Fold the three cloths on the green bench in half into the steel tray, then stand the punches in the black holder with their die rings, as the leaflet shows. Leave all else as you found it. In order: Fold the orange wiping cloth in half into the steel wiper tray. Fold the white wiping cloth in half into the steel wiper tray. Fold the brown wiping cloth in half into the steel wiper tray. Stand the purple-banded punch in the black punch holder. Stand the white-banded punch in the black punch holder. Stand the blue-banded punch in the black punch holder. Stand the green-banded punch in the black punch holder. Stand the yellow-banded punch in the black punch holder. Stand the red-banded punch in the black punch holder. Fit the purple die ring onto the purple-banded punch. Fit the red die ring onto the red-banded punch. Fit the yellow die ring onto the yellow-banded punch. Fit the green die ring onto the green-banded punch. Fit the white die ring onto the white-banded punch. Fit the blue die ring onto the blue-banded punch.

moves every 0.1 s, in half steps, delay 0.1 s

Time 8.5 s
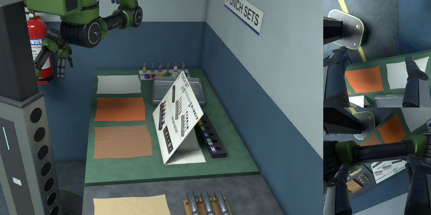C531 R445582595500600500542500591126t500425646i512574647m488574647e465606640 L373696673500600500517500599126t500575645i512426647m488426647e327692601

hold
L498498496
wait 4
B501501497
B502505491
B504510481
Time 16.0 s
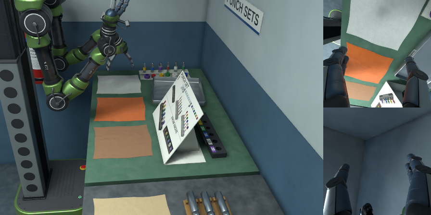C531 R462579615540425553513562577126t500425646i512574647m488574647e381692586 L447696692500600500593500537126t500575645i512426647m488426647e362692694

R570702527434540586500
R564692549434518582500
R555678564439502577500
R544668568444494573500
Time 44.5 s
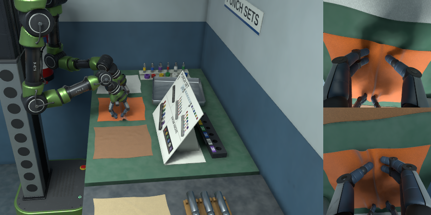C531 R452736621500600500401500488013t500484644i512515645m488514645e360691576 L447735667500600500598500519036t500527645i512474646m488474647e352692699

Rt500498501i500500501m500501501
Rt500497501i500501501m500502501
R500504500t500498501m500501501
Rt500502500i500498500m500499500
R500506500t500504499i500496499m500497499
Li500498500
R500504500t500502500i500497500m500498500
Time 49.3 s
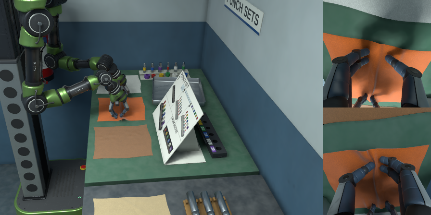C531 R451735621499600500401499488010t500486644i512514646m488512646e360691577 L447735667500600500598500519035t500527645i512475647m488474647e352692699

Li500498501
hold
L498504500
hold
Lt500501500i500497500
Rm500502500 L498506500
hold
Ri500501500
Li500498501m500499500
Rt500498501m500501501
Ri500501501
R500506500t500497502m500502501 Li500499501
hold
Rt500496502m500502501
R500504500 L500504500
Rt500495502
Ri500501501m500502501 Lt500500501
Rt500494502 L500506500
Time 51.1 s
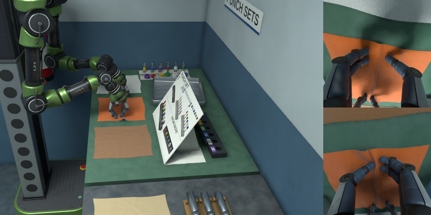C531 R451735621500600500401499488010t500487645i512514647m488514646e360691577 L447735667500600500598500519036t500527645i512473647m488474647e352692699

hold
Rt500494502m500502501 L498506500
Rt500494502 Lt500501500
Rt500493502 Li500501500
L498504500
Lt500501500
hold
Rm500502501 L500506500t500501500
hold
Rt500493502
hold
Li500501500
Rm500503500
hold
Rt500494501
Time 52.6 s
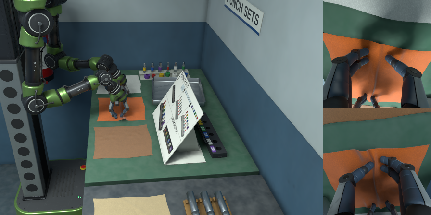C531 R451735621500600500401500488013t500484646i512514647m488515647e360691577 L447735667500600500598500519036t500527645i512474647m488474647e352692699

Ri500502500
R500504500 L500504500
Rm500500501
R500504500t500499500i500499500m500499500
Rt500504499i500496499m500496499
R500506498t500508497i500493498m500494498 L498506500
Li500501499
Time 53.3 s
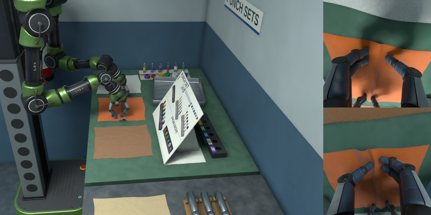C531 R451735621499600500401499488014t500484645i512514646m488515647e360691577 L447735667500600500598500519036t500527645i512474647m488474647e352692699

hold
Rt500501500i500499500m500497499 L500504500
Rt500498502i500501501m500498500
R500504500t500497502i500502501m500499500 L500506500i500500501
hold
R500506500t500498501
Rt500497501i500502501m500499501 Lt500502501
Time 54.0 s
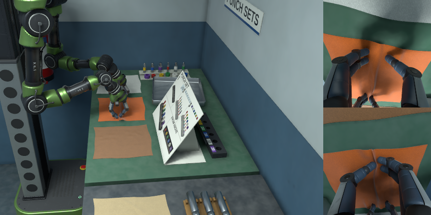C531 R451736621499600500401499488005t500489644i512509645m488513646e360691577 L447735667500600500598500519036t500527645i512475646m488474646e352692699

Rm500500501 Li500499500
L498504500
R502504500i500503501
Rt500497501
L500506500
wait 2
Ri500501501
Rt500502500i500499500m500497500 Li500499501
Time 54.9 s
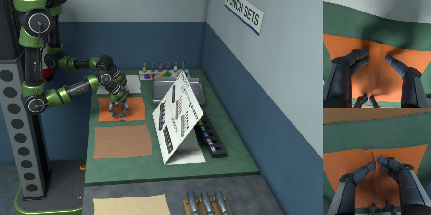C531 R451735621499600500401499488007t500487644i512510646m488514646e360691577 L447735667500600500598500519036t500527646i512474646m488474647e352692699

Rt500506498i500496499m500494498
Rt500507497i500495498m500492498
Rt500505498m500493498
R500504500t500501500i500498500m500495499 L498504500
Rt500499501i500500501m500497500 Lm500501500
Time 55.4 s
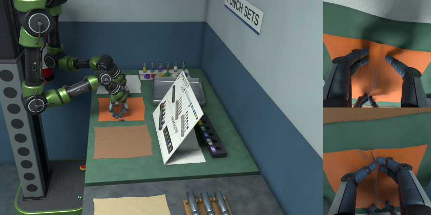C531 R451736621499600500401499488000t500493642i512507645m488511645e360691577 L447735667500600500598500519036t500527646i512474647m488474647e352692699

R500504500m500498500
Rt500498501i500501500m500499500 L500506500i500498500
Rt500498501
Rt500497502i500502501m500500501
hold
Ri500502501m500501501
Rm500500501
Lt500503500m500499500
Rt500497501
hold
Ri500501501
Li500498501m500500501
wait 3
R500504500
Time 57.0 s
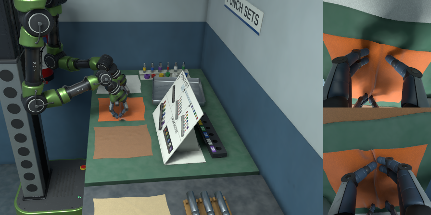C531 R451735621499600500401499488001t500490644i512508646m488510646e360691577 L447735667500600500598500519036t500528645i512474647m488474647e352692699

Lt500501501
hold
L498504500
Rt500498501
hold
R500506500
Lt500501500
L500506500m500500499
R500504500
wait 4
R500506500
Lt500501500
hold
R500504500
hold
Lt500500501
Li500499500
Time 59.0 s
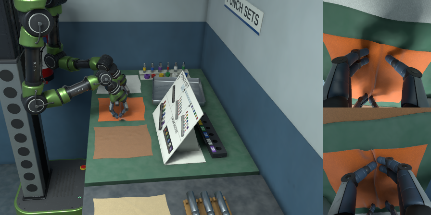C531 R451735621499600500401499488002t500490644i512508646m488510646e360691577 L447735667500600501598500519036t500527646i512473647m488474646e352692699

R500506500
hold
Lm500500501
R500504500
Lt500501500
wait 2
Li500501500
R500506500t500501500i500499500m500498500
Lm500499500
hold
R500504500
hold
Rt500499500m500499500
hold
R500506500i500501500 Li500501501
Ri500500501
Rt500501500i500499500m500498500 L498506500
R500504500
Li500501500
hold
Rm500499500
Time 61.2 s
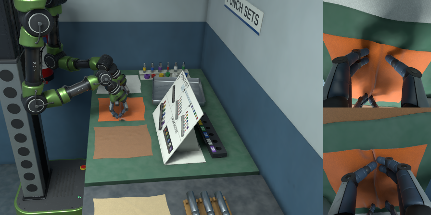C531 R451735621499600500401499488001t500491644i512507646m488510646e360691577 L447735667500600500598500519036t500528646i512474647m488474646e352692699

Rt500499500i500501500 L498504502
Rt500499501 Lt500499500
hold
L498506500
R500506500
Rm500499500
hold
R500504500
hold
Lt500499499
hold
R500506500
Lt500499500
R500504500t500498501
Lt500500501
hold
Li500499500
R500506500
Lm500499501
Lt500501500
R500504500
hold
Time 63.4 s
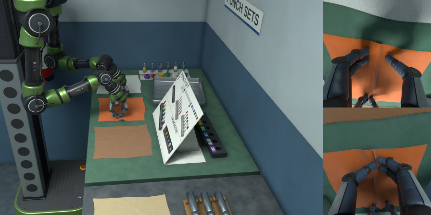C531 R451735621499600500401499488001t500491645i512508646m488510646e360691577 L447735667500600500598500519035t500527645i512474646m488475647e352691699

hold
R500506500
Lt500501501m500498501
hold
R500504500
hold
Lt500502500
Lm500498500
R500506500
L500504502
hold
R500504500 L500506500
hold
Rt500499500 Lt500503501
Rt500505498i500495499m500494498 Lm500498501
R500506500t500513493i500489495m500488495 Li500500501
Rt500520489i500484492m500482492
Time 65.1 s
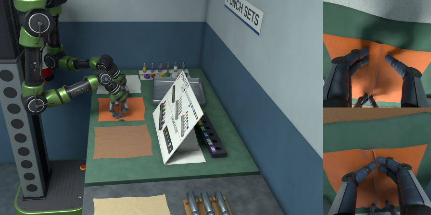C531 R451735621499600500401499488000t500492644i512507646m488510646e360691577 L447735667500600500598500519035t500526645i512474646m488474646e352692699

Ri500484492 L498504502
hold
Rt500516491i500485493
L500506500
R502504498
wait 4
L500504502i500499500
hold
R500506500
L500506500
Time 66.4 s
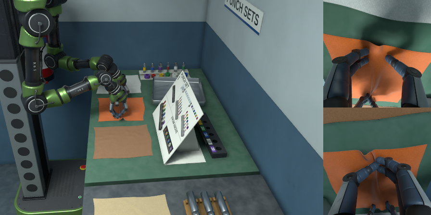C531 R451736621499600500401499488000t500495643i512506645m488505645e360691577 L447735667500600500598500519036t500527646i512474647m488474647e352692699

R500504500 Lt500503500
Lm500498500
hold
hold
hold
L498504500t500502501
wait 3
L500506500
hold
Lm500499501
hold
hold
R502506500
hold
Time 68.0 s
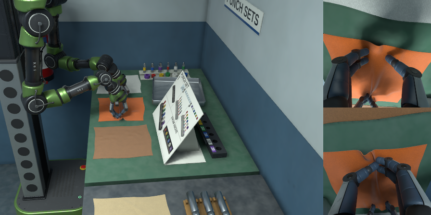C531 R451736621499600500401499488000t500495643i512506645m488505645e360691576 L447735667500600500598500519037t500528646i512474647m488473647e352692699

R502504498 L498504500
hold
Lt500501500m500500501
L500506500
hold
R500504500 Lm500499500
hold
Lt500500501
hold
L498504500
hold
L498506500t500501500m500501500
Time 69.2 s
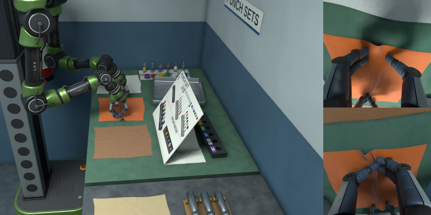C531 R451736621499600500401499488000t500495643i512506645m488505645e360691576 L447735667500600500598500519037t500527646i512474647m488473647e352692699

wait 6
Li500501500
hold
Lm500501500
hold
hold
hold
hold
hold
Lt500500499
hold
hold
Lm500501500
Lt500499501
hold
hold
hold
L500500500
hold
hold
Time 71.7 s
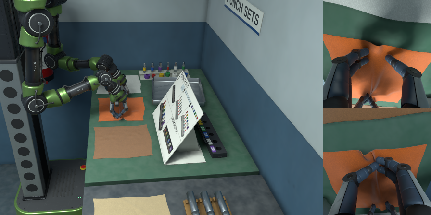C531 R451736621499600500401499488000t500495643i512506645m488505645e360691576 L447735667500600500598500519035t500527646i512474647m488474647e352692699

hold
Li500499500m500499500
Lt500504500i500497500m500496500
hold
Lt500505500
Lm500499500
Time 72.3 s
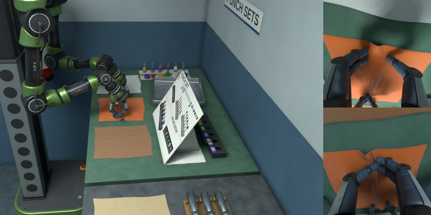C531 R451736621499600500401499488000t500495643i512506645m488505645e360691576 L447735667500600500598500519040t500529646i512472647m488472647e352692699

Li500499500
Lt500501500i500501500m500501500
Lt500495500i500505500m500505500
hold
Lt500495500i500505500m500505500
Lt500495500i500505500m500505500
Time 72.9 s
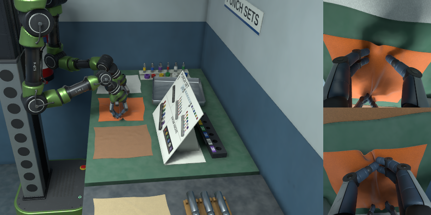C531 R451736621499600500401499488000t500495643i512506645m488505645e360691576 L447735667500600500598500519035t500528646i512476647m488475647e352692699

Lt500495500i500505500m500505500
Lt500495500i500505500m500505500
Lt500494500i500505500m500505500
Lt500494500i500505500m500505500
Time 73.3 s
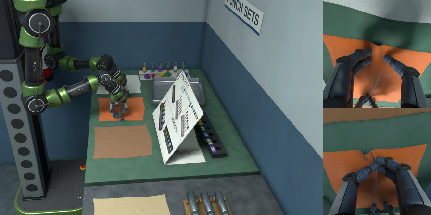C531 R451736621499600500401499488000t500495643i512506645m488505645e360691576 L447735667500600500598500519025t500523646i512481647m488481647e352692699

Lt500494500i500505500m500505500
Lt500494499i500505500m500505500
Lt500493499i500505500m500505500
Lt500494500i500505500m500505500
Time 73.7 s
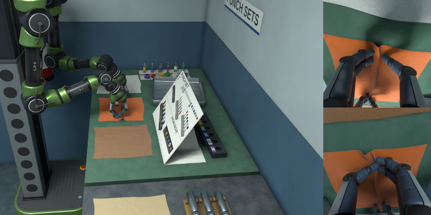C531 R451736621499600500401499488000t500495643i512506645m488505645e360691576 L447735667500600500598500519014t500517646i512487647m488487647e352692699

Lt500495500i500506500m500505500
Lt500495500i500506500m500505500
Lt500494500i500506500m500505500
Lt500494500i500506500m500505500
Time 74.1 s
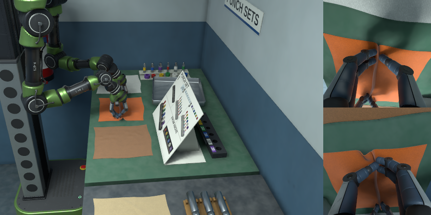C531 R451736621499600500401499488000t500495643i512506645m488505645e360691576 L447735667500600500598500519003t500512646i512491647m488492647e352692699

Lt500494500i500507499m500505500
Lt500493499i500502498m500506499
Lt500496498i500505498m500503499
Lt500487494i500511496m500510496
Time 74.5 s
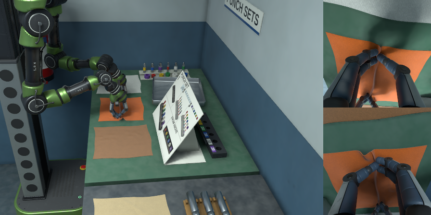C531 R451736621499600500401499488000t500495643i512506645m488505645e360691576 L447735667500600500598500519000t500508647i512494647m488495648e352692699

Lt500480489i500517493m500516492
Lt500475485i500520489m500520489
Li500519490
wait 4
R500498500 L500496500
R500492500 L498492500
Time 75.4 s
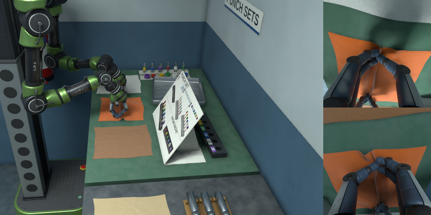C531 R451736621499600500401499488000t500495643i512506645m488505645e360691576 L447735667500600500598500519000t500506646i512497646m488496647e352692699

R500482500 L498484500
R500474500 L498476500
R498468500 L498470502
R498464500 L498468502
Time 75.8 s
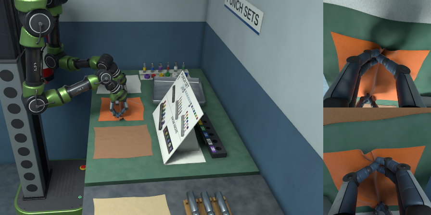C531 R451734621499600500401499488000t500495643i512505645m488505645e361691577 L447733667500600500598500519000t500506645i512497646m488496647e352692699

R498464500 L498466500
R498464500 L498466500
R498464500 L500466500
R498466500 L500468500
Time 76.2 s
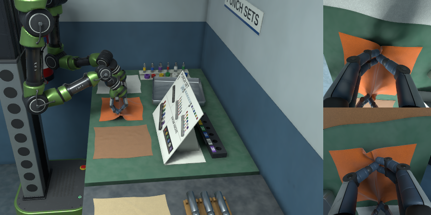C531 R451728621499600500401499488000t500495643i512505645m488505645e361691577 L447728667500600500598500519000t500506645i512497646m488496647e353692698

R498470500 L498472500
R498476500 L498478500
R498484500 L498484500
hold
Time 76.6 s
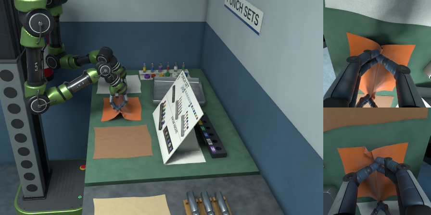C531 R451723621499600500401499488000t500495643i512505645m488505645e362691578 L447723667500600500598500519000t500506645i512497646m488496647e354692698

hold
hold
hold
R500490500 L498490500
R502480500 L500480500
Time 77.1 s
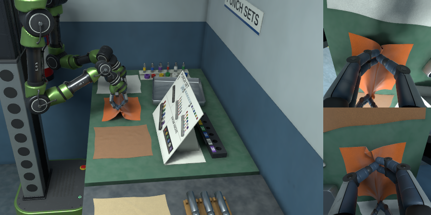C531 R451722621499600500401499488000t500495643i512505645m488505645e363691578 L447722667500600500598500519000t500506645i512497646m488496647e355692697

R504468500 L502470500
R504462500 L506462501
R506456501 L506456503
R506454501 L506452503
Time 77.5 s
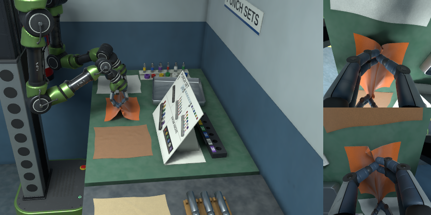C531 R452718622499600500401499488000t500495643i512505645m488505645e365691579 L447718667500600500598500519000t500506645i512497646m488496647e356692697

R506450501 L506450501
R506446501 L508446501
R506446501 L508446501
R508444501 L508446501
